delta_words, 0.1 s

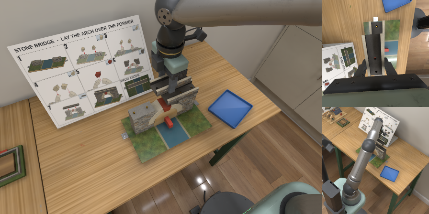R 32 402 367, 0 100 1, 50 0 -86, 48. Camera 598, 3 82 56, 100 -3 0

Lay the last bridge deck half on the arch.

R left 42 down 2 near 30 cw 1 close 10
